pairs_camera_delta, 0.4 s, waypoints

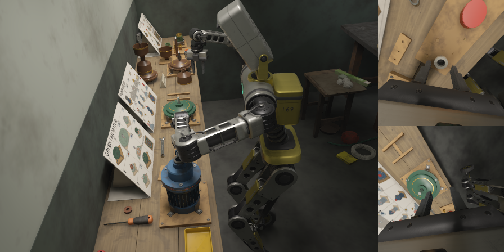R 54 -308 1802, 8 82 57, 96 9 -26, 44. L -15 137 1543, 8 82 57, 93 -27 25, 48. Base. Camera 1064, -8 -82 -57

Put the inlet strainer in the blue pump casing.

R: position x=+0 y=+0 z=+0 | L: position x=+2 y=+21 z=+15 rotation rx=-0.2 ry=-0.2 rz=+0.4 | base forward=+0 left=+0 turn_left=+0.0
